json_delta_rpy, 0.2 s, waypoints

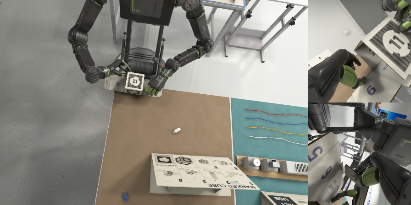R 376 -49 70, 1 89 -46, -100 -1 -5, 0, tips 16 34 125, 24 50 126, 6 46 122, -10 43 56, -22 42 51. L 479 68 33, 56 -34 -76, -64 40 -65, 23, tips 15 -20 124, 15 -73 125, 6 -43 74, -10 -40 66, -21 -39 59. Base. Camera 936 32 1101, -36 7 -93, -10 99 12

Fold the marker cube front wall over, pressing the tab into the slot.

{"right": {"position": {"x": 1.6, "y": -0.3, "z": -1.3}, "rotation": {"roll": 0.2, "pitch": -1.6, "yaw": -0.1}, "thumb": {"thumb_x": -4.7, "thumb_y": 15.1, "thumb_z": -5.9}, "index": {"index_x": -2.2, "index_y": -7.8, "index_z": -2.6}, "middle": {"middle_x": -0.3, "middle_y": -1.7, "middle_z": 0.0}, "ring": {"ring_x": -0.3, "ring_y": -0.5, "ring_z": -0.3}, "little": {"little_x": 0.4, "little_y": 0.1, "little_z": 0.0}}, "left": {"position": {"x": -1.4, "y": 0.8, "z": -7.5}, "rotation": {"roll": 0.3, "pitch": 0.8, "yaw": 0.2}, "grip": 0.44, "thumb": {"thumb_x": 1.0, "thumb_y": 18.5, "thumb_z": 0.6}, "index": {"index_x": -0.2, "index_y": 0.0, "index_z": -0.5}, "middle": {"middle_x": -0.1, "middle_y": 0.0, "middle_z": 0.4}, "ring": {"ring_x": -0.2, "ring_y": 0.0, "ring_z": 0.4}, "little": {"little_x": 0.8, "little_y": 0.0, "little_z": -0.3}}, "base": {"forward": 0.1, "left": 0.4, "turn_left": 0.0}}
